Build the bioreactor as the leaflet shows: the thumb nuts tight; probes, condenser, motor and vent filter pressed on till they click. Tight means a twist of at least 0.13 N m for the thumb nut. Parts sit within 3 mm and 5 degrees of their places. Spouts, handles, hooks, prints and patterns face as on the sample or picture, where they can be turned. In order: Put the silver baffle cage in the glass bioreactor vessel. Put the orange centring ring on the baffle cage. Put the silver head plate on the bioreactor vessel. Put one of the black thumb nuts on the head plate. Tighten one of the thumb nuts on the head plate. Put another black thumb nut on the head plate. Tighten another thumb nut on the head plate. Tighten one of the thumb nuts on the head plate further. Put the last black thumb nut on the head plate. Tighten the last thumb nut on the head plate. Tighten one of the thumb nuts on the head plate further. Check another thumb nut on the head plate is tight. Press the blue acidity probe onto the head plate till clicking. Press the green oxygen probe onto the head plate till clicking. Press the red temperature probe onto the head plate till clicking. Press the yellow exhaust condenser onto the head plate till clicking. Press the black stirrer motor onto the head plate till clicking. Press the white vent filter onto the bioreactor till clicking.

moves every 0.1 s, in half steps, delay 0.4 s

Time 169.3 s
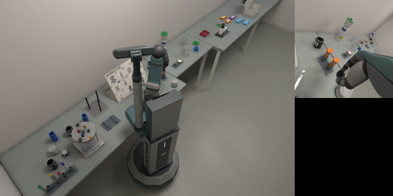C549 R541821616494600503534500594009t515529624i516562625m507545563e521707527

R342472491500464502500
R339478480500464502500
R341482468500464502500
R342484458500464502500
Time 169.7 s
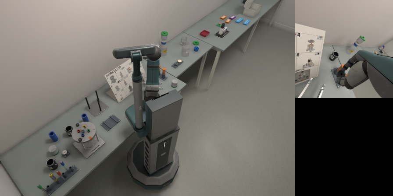C549 R512809619494600501511500599009t515529624i516562625m507545563e513704519

R347486449500464502500
R348488439500464502500
R351490427500464502500
R356490420500464502500
